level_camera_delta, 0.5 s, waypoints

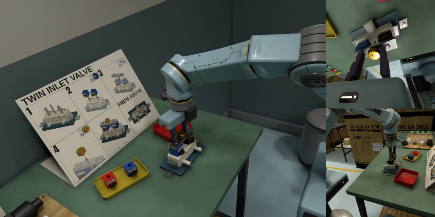R 10 502 657, 0 100 0, 71 0 71, 38. Base. Camera 603, -6 53 84, 99 11 0

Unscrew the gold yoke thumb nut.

R500499500500500500479
